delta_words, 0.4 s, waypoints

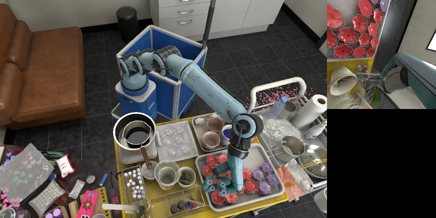R 159 762 183, -79 53 -32, 59 49 -65, 0, tips 19 47 147, 20 61 149, 7 54 74, -12 51 67, -26 50 61. Camera 1784, 0 83 56, 100 0 0

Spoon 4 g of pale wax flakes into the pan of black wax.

R right 10 down 4 away 1 tipaway 2 ccw 4 tipleft 2t504518494i502488496m500499501r500500500l500500500
